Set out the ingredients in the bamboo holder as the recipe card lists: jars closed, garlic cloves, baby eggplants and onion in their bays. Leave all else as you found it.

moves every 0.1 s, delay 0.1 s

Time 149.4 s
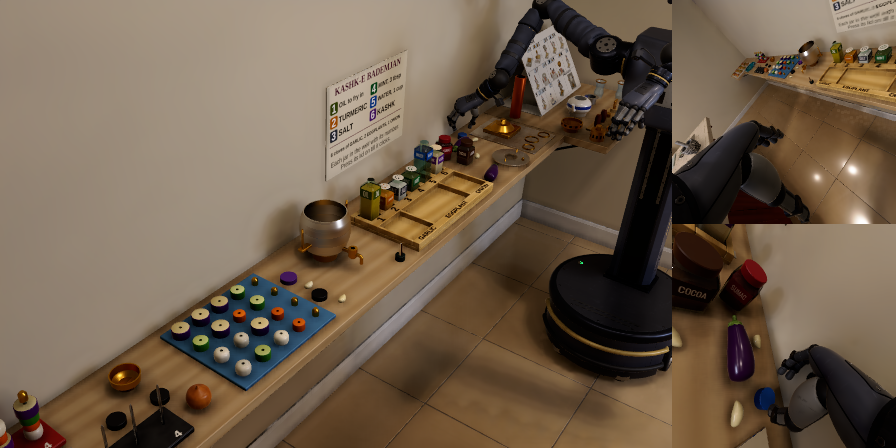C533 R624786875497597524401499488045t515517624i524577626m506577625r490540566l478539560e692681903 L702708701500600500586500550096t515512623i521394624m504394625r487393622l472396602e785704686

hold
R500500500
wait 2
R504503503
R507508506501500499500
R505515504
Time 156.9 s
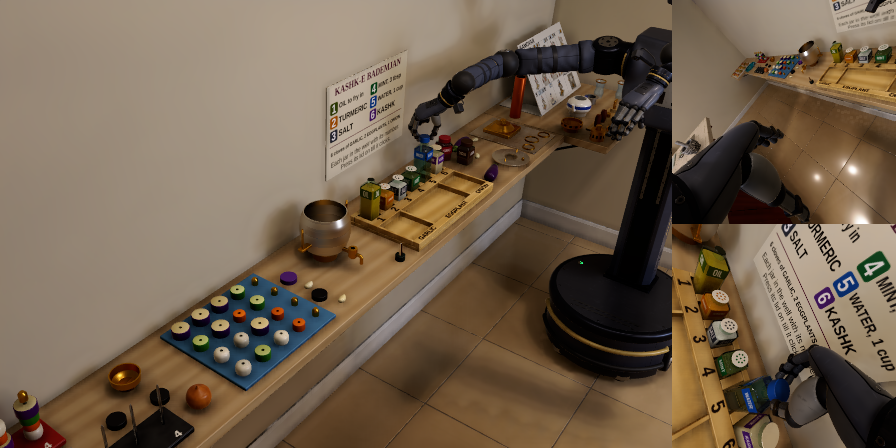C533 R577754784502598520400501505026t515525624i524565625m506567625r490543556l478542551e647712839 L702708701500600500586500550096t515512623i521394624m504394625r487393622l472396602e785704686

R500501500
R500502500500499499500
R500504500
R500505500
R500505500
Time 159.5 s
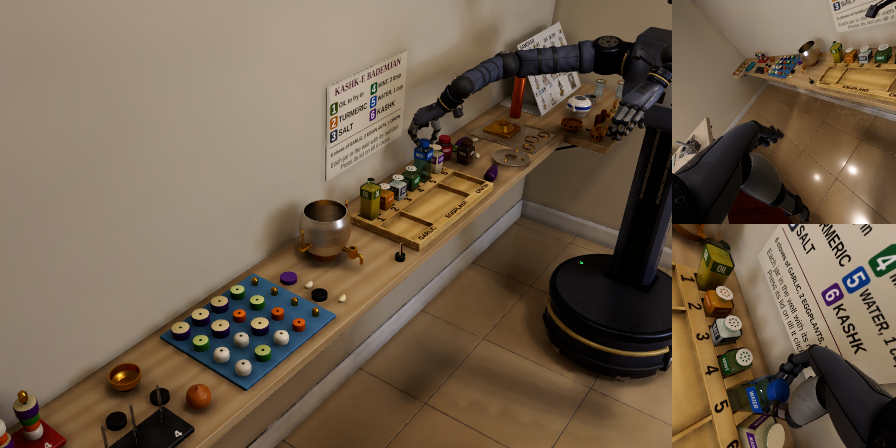C533 R576758783502598520400502504029t515523624i524566626m506567625r490543556l478542551e647713839 L703708701500600500586500550096t515512623i521394624m504394625r487393622l472396602e785704686

Rt500498500i500504500m500504500
Rt500495500i500508500m500507500r500499502l500499501
Rm500505500r500496503l501498505
Rt500498500r500499505l500499503
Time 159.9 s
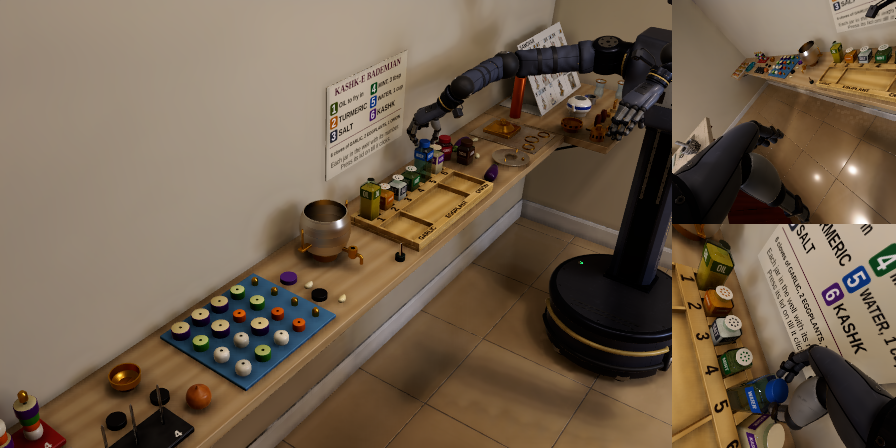C533 R576758783502598520400502504039t515519624i524573626m506573625r490542557l478541552e647713839 L702708701500600500586500550096t515512623i521394624m504394625r487393622l472396602e785704686

Ri499501500r500499503l501499505
Rt500501500r500501505l501499504
R501495501
R502487502r500501503l500499502
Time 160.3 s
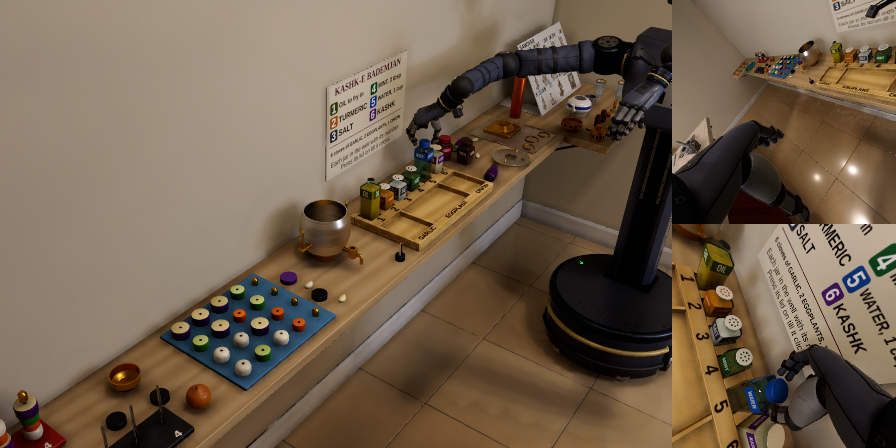C533 R576758783502598520400502504042t515518624i524575626m506575625r490541562l479540558e647713839 L702708701500600500586500550096t515512623i521394624m504394625r487393622l472396602e785704686

R502486502r500500502l500500501
Rl500500501
hold
R500500500r500499501
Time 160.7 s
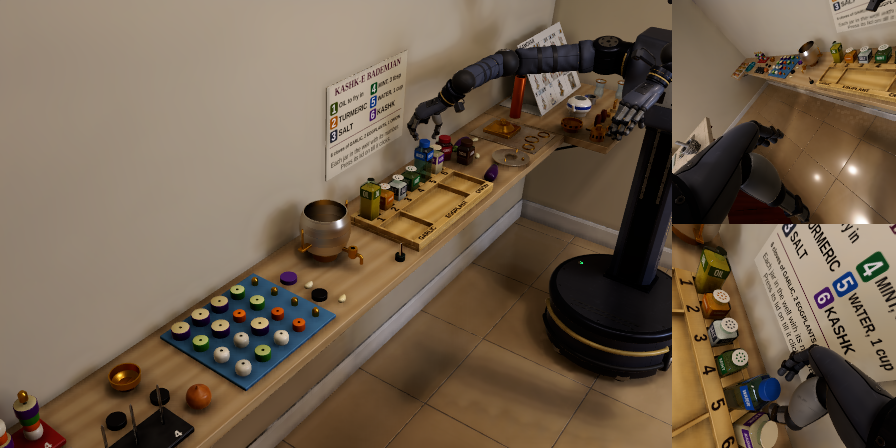C533 R577754784502598520400502504041t515519624i524575626m506575625r490541565l479539559e647712840 L703708701500600500586500550096t515512623i521394624m504394625r487393622l472396602e785704686

hold
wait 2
R500499499
hold
hold
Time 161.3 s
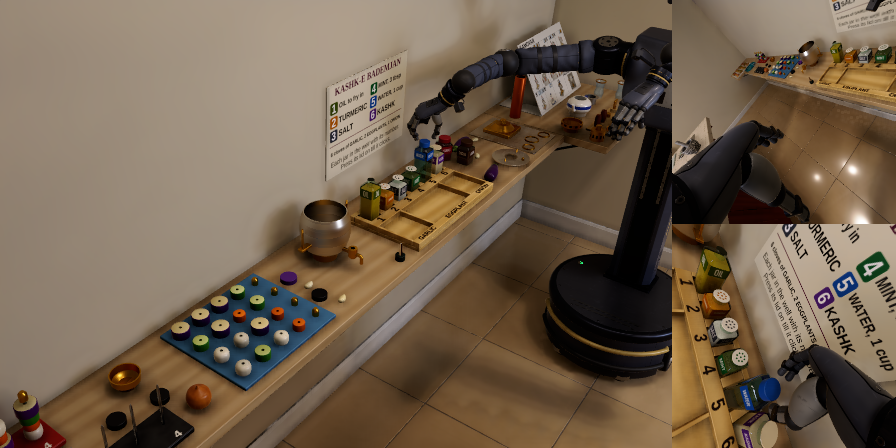C533 R577754784502598520400502504041t515519624i524575626m506575625r490540566l479539559e647712840 L703708701500600500586500550096t515512623i521394624m504394625r487393622l472396602e785704686

hold
Rt500509500i500491500m500492500
Rt500512500i500488500m500488500
Rt500512500i500487500m500488500
Rt500510500i500494500m500490500
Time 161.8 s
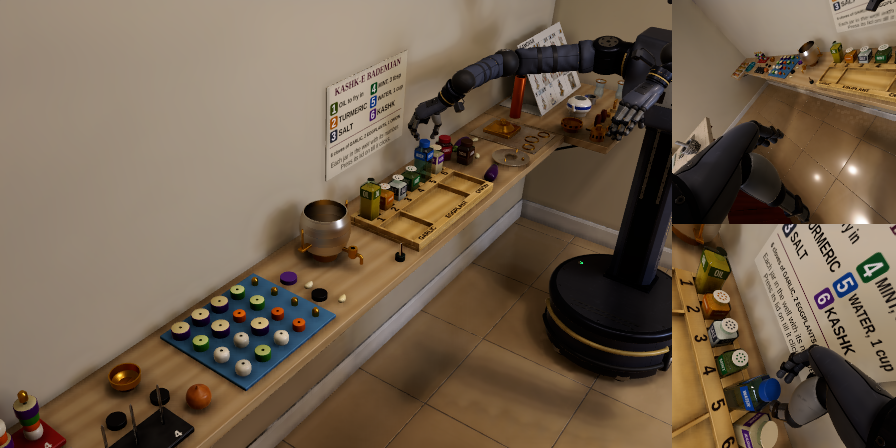C533 R577754784502598520400502504027t515525625i524568626m506568625r490540566l479539559e647712840 L702708701500600500586500550096t515512623i521394624m504394625r487393622l472396602e785704686

Rt500504500i500494500m500495500
Rt500504500m500497500
Rt501509497i499493498m500496498r500500499l500500499
Rt500502500i500499500m500499500r499500500l501500500
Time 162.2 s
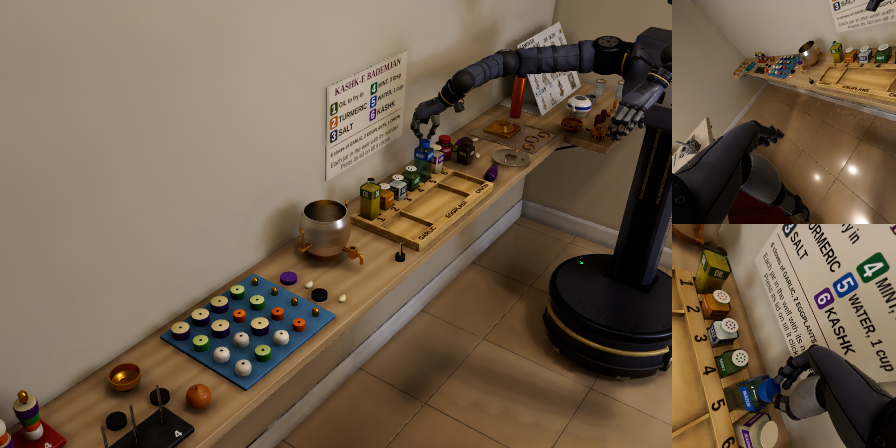C533 R577754784502598520400502504010t515534625i524559626m506559625r490540566l479539559e647712840 L702708701500600500586500550096t515512623i521394624m504394625r487393622l472396602e785704686

R500501500r500500501
R501504500r500500501l500500501
R501505500
R501507500
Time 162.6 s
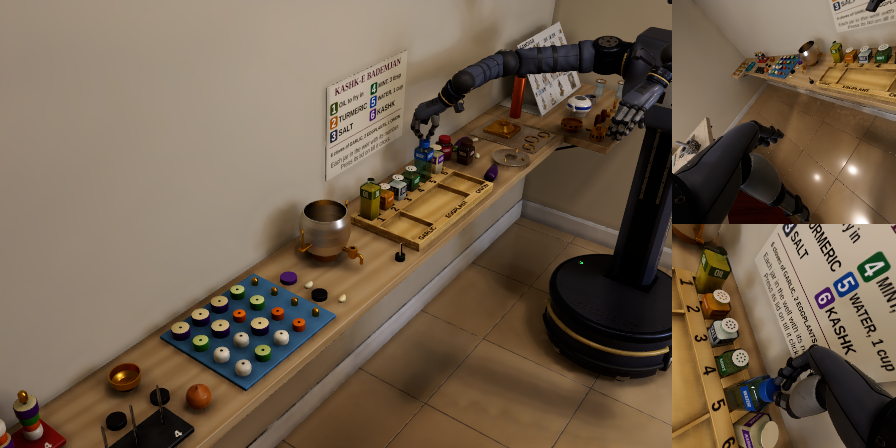C533 R577754784502598520400501504007t515536624i524558626m506558625r490540566l479539560e647712840 L703708701500600500586500550096t515512623i521394624m504394625r487393622l472396602e785704686

R500509500
R500511500
R500513500
R500515500i501500500
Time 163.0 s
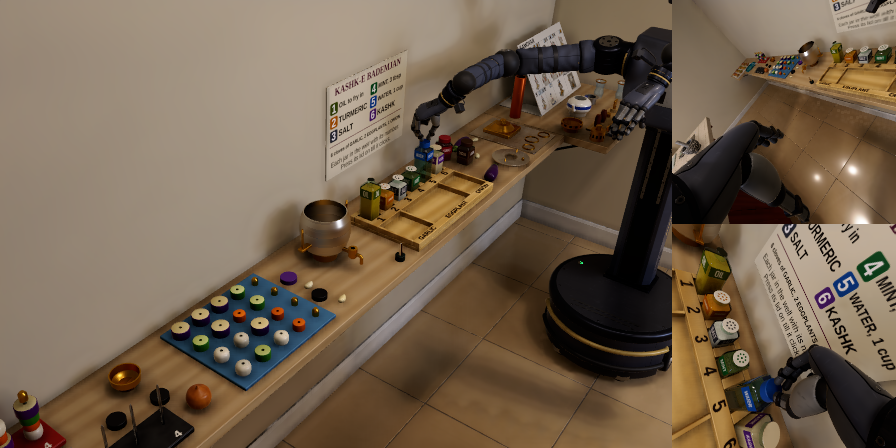C533 R577755783501598519400501504007t514536625i523558626m506558625r490540566l478539560e647712840 L703708701500600500586500550096t515512623i521394624m504394625r487393622l472396602e785704686

R500517500i501501500
R501520500
R498502499500500499500t501501499i501503501
R497502499
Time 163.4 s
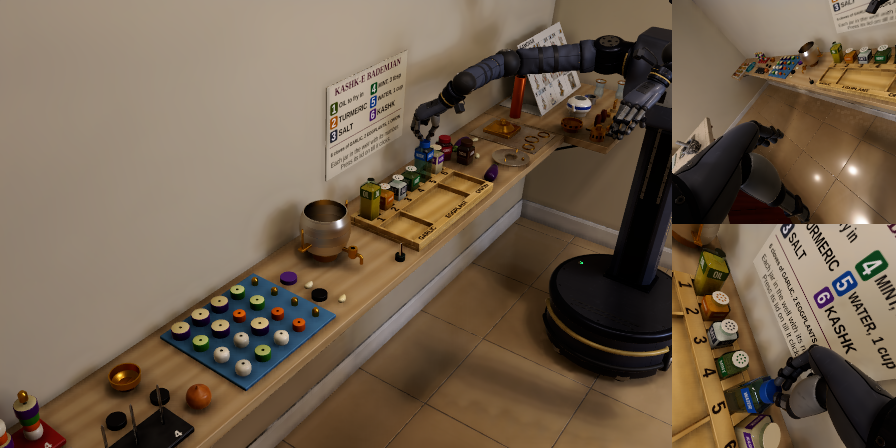C533 R577755784500598518400499505006t514536625i523556624m506558625r490540566l478539560e647713840 L704708702500600500587500550096t515512623i521394624m504394625r487393622l472396602e785704686

Rt501500500
R501502501501500500500
hold
hold
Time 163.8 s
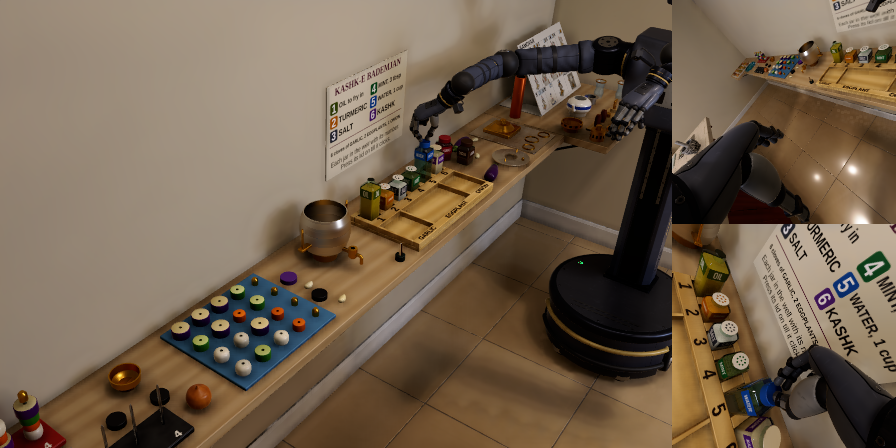C533 R576755783501598518400500504006t515536624i524557625m506558625r490540566l478539560e647712840 L703708701500600500586500550096t515512623i521394624m504394625r487393622l472396602e785704686

R500495502t499500500i500502501
R503488504501502499500t499495500i500506501m500505500
R508484510501506500500t500487500i500513500m500513500
R514486516502509500500t500480500i500519499m500520500
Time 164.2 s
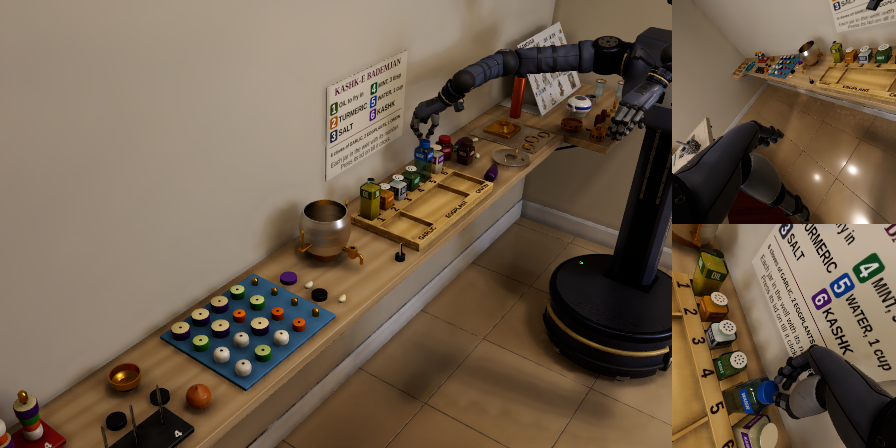C533 R577753784501598519400500506009t515535624i524560626m506559625r490540566l478539560e647712840 L702708701500600500586500550096t515512623i521394624m504394625r487393622l472396602e785704686

R519490522503512499500t500480500i500519499m500520500
R520494524503513499500
R517497521503511499500
R512498515502509499500
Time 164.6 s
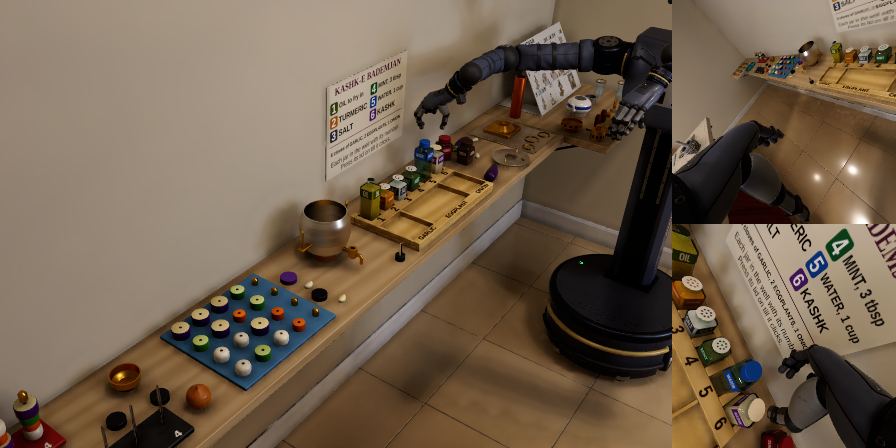C533 R584748793505597522403500522053t515513624i524581625m506581625r490540566l478539560e648710846 L703708701500600500586500550096t515512623i521394624m504394625r487393622l472396602e785704686

R507499507501505499500
R503499502
hold
hold
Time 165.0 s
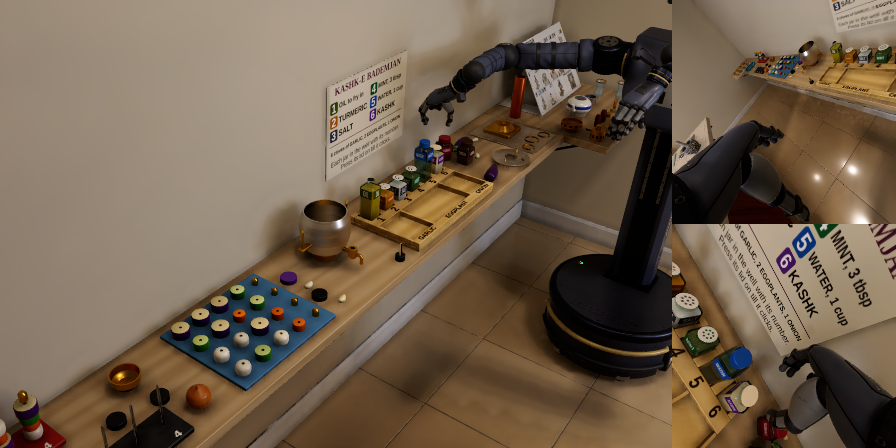C533 R588747797508597523405500530057t515511624i524583625m506583625r490540566l478539560e648710849 L703708701500600500586500550096t515512623i521394624m504394625r487393622l472396602e785704686

hold
B503500500
B509500500
B515500500
B521500500
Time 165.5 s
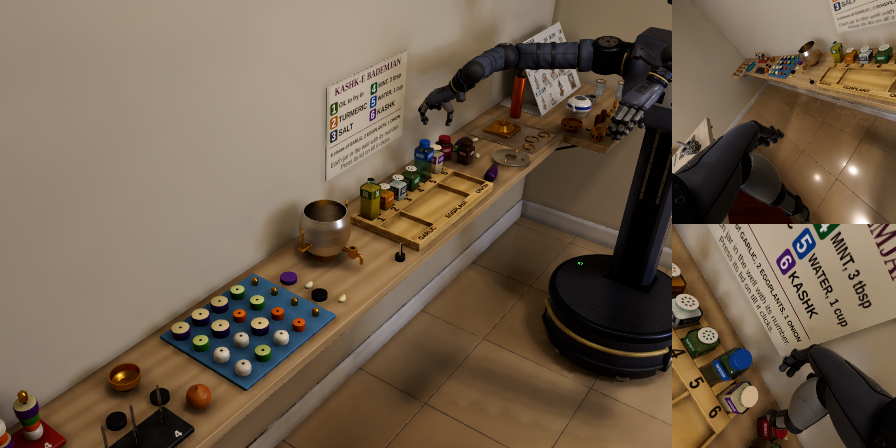C533 R587747797508597523405500530057t515511624i524583625m506583625r490540566l478539560e647710847 L702708701500600500587500550096t515512623i521394624m504394625r487393622l472396602e784704685

B526500501
B532500501
B538500501
B543500501
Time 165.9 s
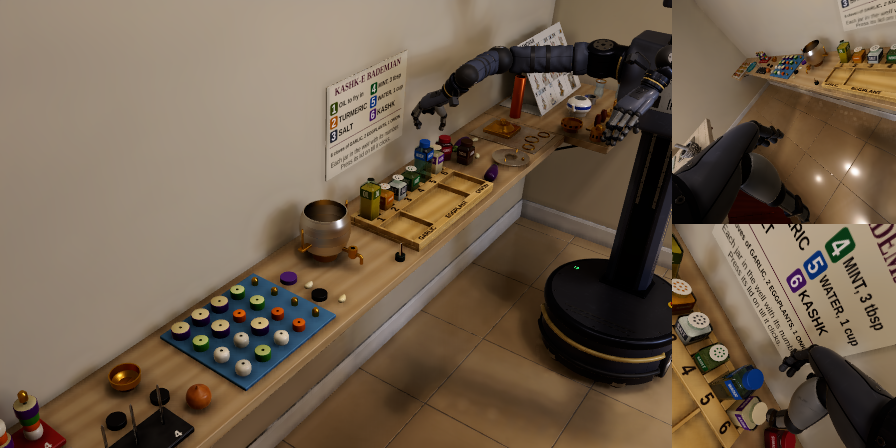C533 R580747787508597523405500530057t515511624i524583625m506583625r490540566l478539560e640710838 L695708691500600500586500550096t515512623i521394624m504394625r487393622l472396602e777704676

B547500501
R499501499 B552500501
B556500501
B559500501
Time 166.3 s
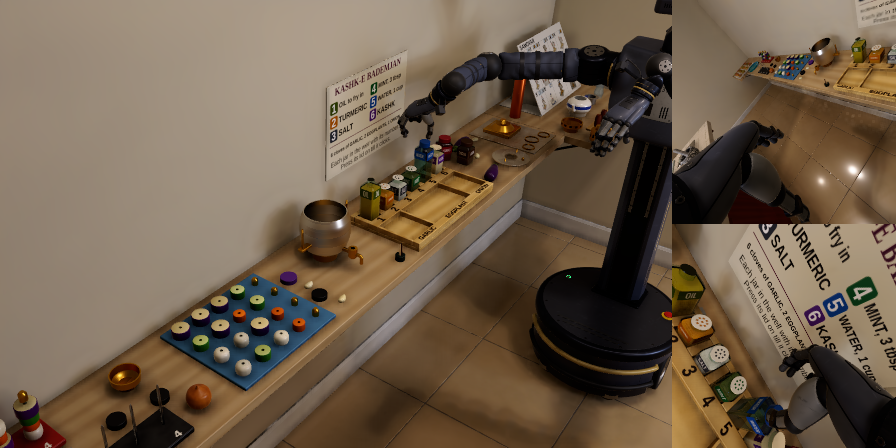C533 R567747770508597523405500530057t515511624i524583625m506583625r490540566l478539560e627710821 L682708675500600500586500551096t515512623i521394624m504394625r487393622l472396602e765704659

B563500501
B566500501
B568500501
B569500502
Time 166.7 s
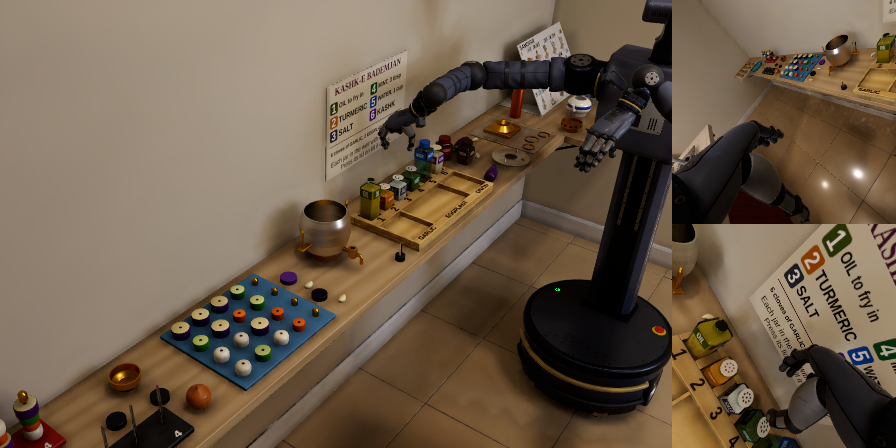C533 R550747748508597523404500530057t515511624i524583625m506583625r490540566l478539560e610710799 L665708652500600500586500551096t515512623i521394624m504394625r487393622l472396602e748704637

B571500502
B572500502
B572500501
B572500501
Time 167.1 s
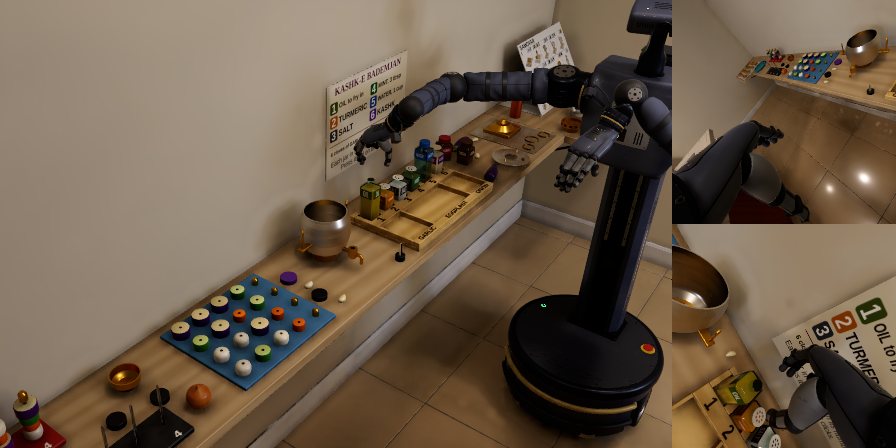C533 R531747722507597523404500529057t515511624i524583625m506583625r490540566l478539560e591710773 L647708627500600500586500551096t515512623i521394624m504394625r487393622l472396602e729704613

B571500501
B570500502
B568500502
B565500501
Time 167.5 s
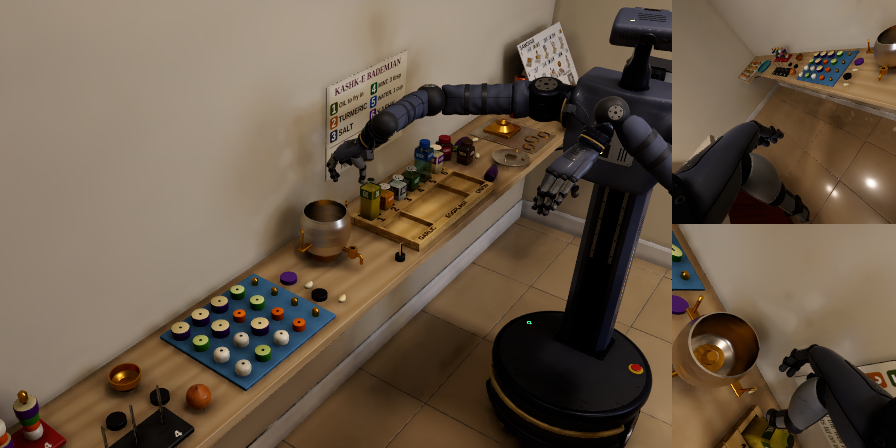C533 R511748696507597523404500529057t515511624i524583625m506583625r490540566l478539560e571710748 L627708601500600500586500551096t515512623i521394624m504394625r487393622l472396602e711704587

B562500501
B560500501
B556500501
B552500501
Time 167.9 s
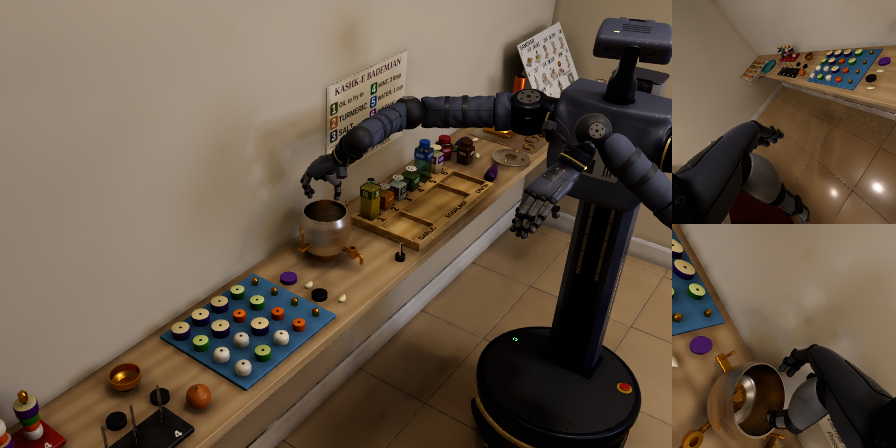C533 R494748673507597523404500529057t515511624i524583625m506583625r490540566l478539560e554710725 L611708579500600500586500552096t515512623i521394624m504394625r487393622l472396602e694704565

B548500501
B543500501
B537500501
B532500501
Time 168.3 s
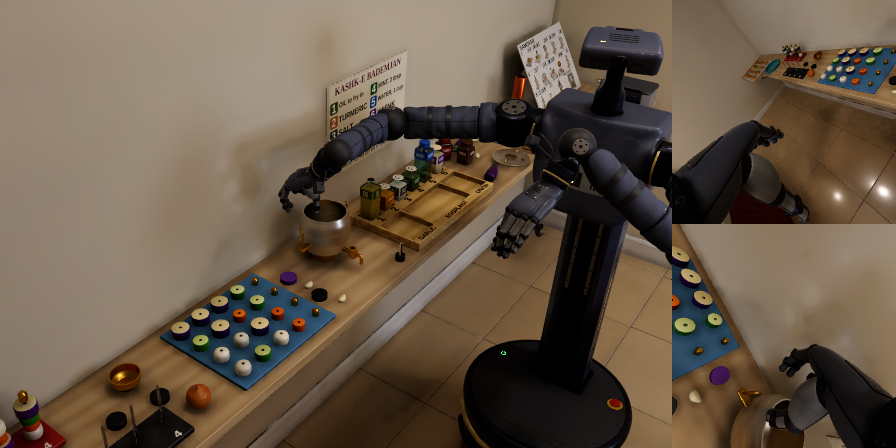C533 R481748655507597524404500528057t515511624i524583625m506583625r490540566l478539560e541710707 L598709561500600500585500552096t515512623i521394624m504394625r487393622l472396602e681704548

B527500500
B521500500
B515500500
B509500500
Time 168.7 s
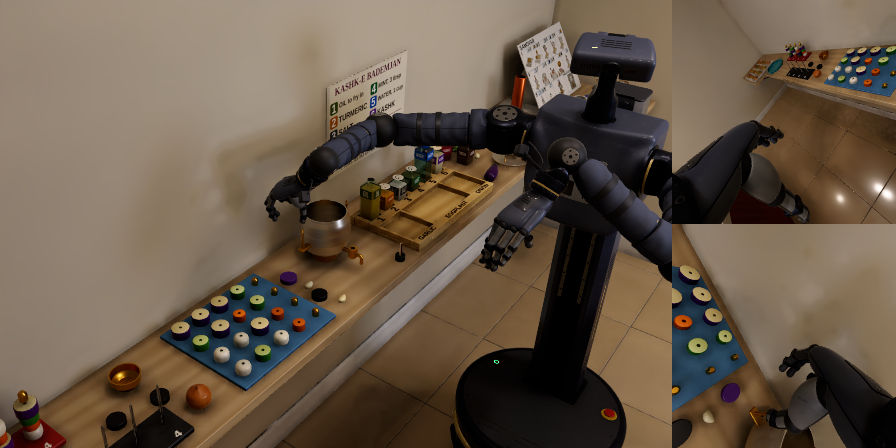C533 R474748645507597524404500528057t515511624i524583625m506583625r490540566l478539560e533710697 L591709551500600500585500552096t515512623i521394624m504394625r487393622l472396602e674704538

hold
hold
hold
hold
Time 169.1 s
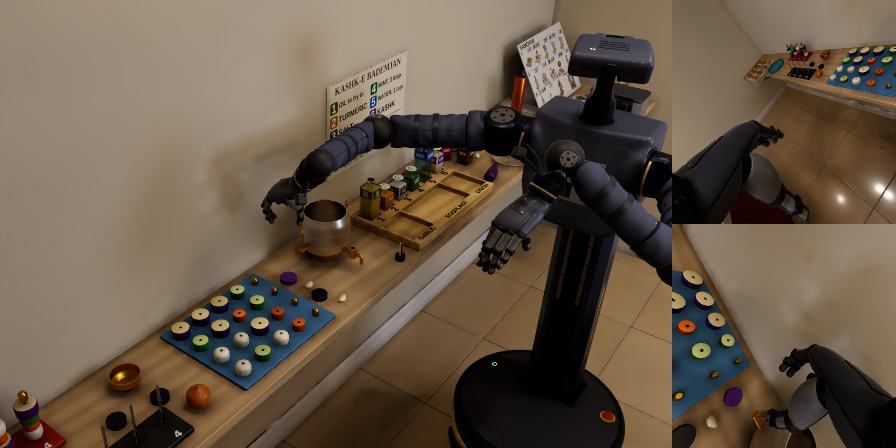C533 R473748643507597523404500528057t515511624i524583625m506583625r490540566l478539560e532710695 L590708550500600500585500552096t515512623i521394624m504394625r487393622l472396602e673704536

hold
hold
hold
R501501501
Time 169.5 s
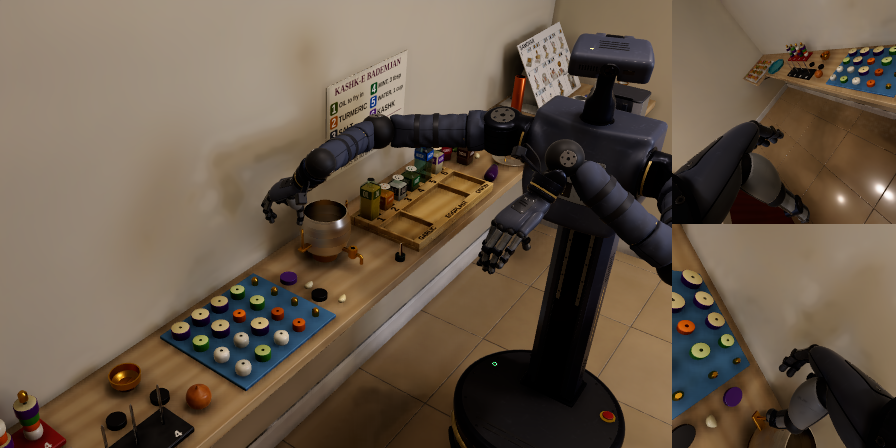C533 R473748643507597523404500528057t515511624i524583625m506583625r490540566l478539560e532710696 L590708550500600500585500552096t515512623i521394624m504394625r487393622l472396602e673704536

R500512501
R500525502
R500536504
R501543505
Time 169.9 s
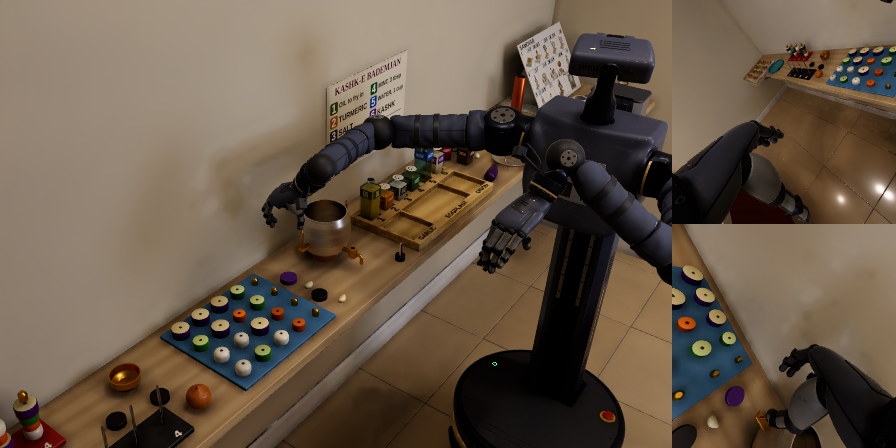C533 R473753644507597523404500528057t515511624i524583625m506583625r490540566l478539560e532711696 L590708550500600500585500552096t515512623i521394624m504394625r487393622l472396602e673704536

R501545505
R500545505
R501542504
R501537503
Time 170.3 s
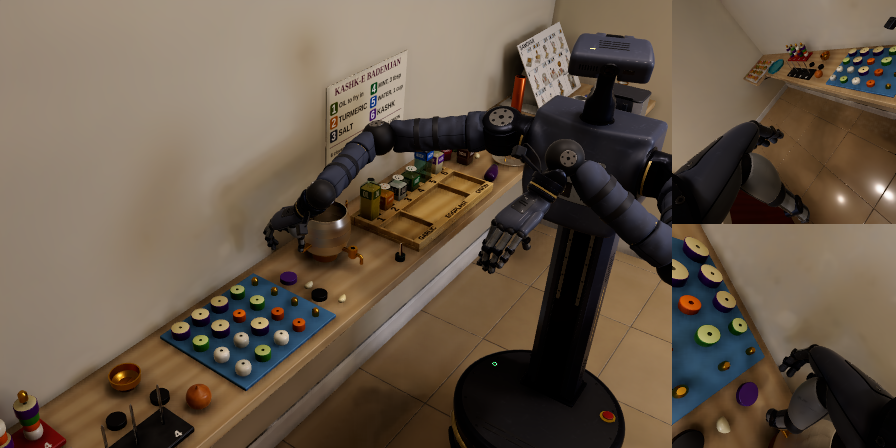C533 R473773646507597524404501528057t515511624i524583625m506583625r490540566l478539560e534716698 L590708550500600500585500552096t515512623i521394624m504394625r487393622l472396602e673704536

R500528503
R500518502
R501509501
R501504500
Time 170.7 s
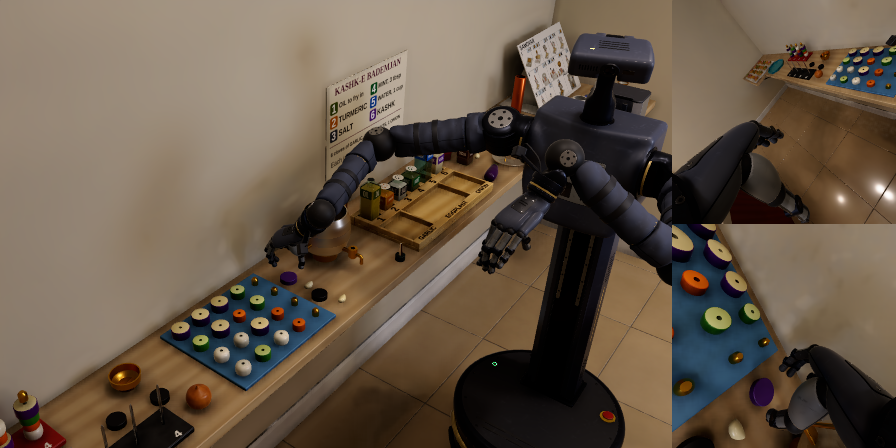C533 R473786647507597524404501528057t515511624i524583625m506583625r490540566l478539560e534720697 L590708550500600500585500552096t515512623i521394624m504394625r487393622l472396602e673704536

R500501500
R500501500
hold
hold
